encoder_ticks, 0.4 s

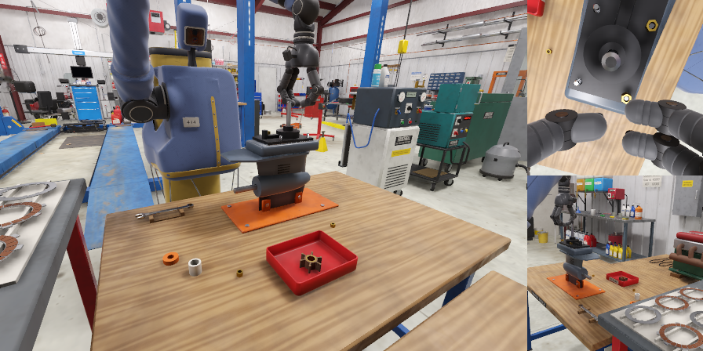R joints 140 3 -105 102 -66 47 -1, 572 191 334, -1 0 -100, -97 -22 1, 14, tips 0 -19 158, 15 17 160, -15 17 160. Torso joints 443. Camera 1212 -310 384, -81 48 -33, 50 87 2
3646,2087,853,3211,1293,2581,2036,14,0,-19,158,15,17,160,-15,17,160,443

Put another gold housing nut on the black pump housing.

3644,2049,779,3082,1269,2621,1933,14,0,-19,158,15,17,160,-15,18,160,442
